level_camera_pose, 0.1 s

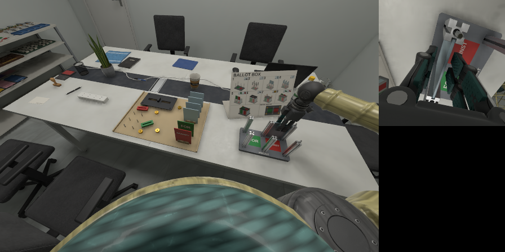R 507 586 473, -1 100 1, -27 0 -96, 28. Base. Head -15 51. Camera 711, 0 78 63, 100 0 0
R627647368499600501473500404028 B500500500 E500500

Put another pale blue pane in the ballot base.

R627646368
